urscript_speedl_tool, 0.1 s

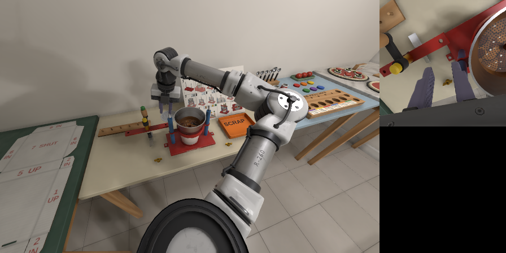R -110 364 457, -16 99 6, 99 15 2, 27. Camera 568, 0 71 70, 100 0 0

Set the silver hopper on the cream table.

speedl(in_tool([-0.015, 0.205, -0.059, 0.21, 0.07, 0.60]), a=5)
rq_move(193)
